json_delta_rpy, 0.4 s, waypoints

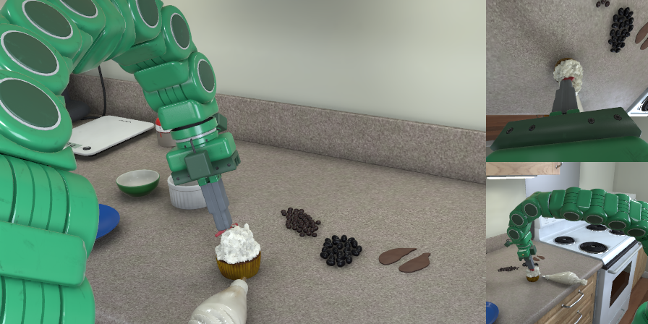R 658 189 1001, -1 -28 -96, 50 -83 24, 0. Camera -178 -523 1517, 73 58 -36, 60 -80 -8

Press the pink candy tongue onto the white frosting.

{"arm": {"position": {"x": 0.0, "y": -1.0, "z": -7.3}}}
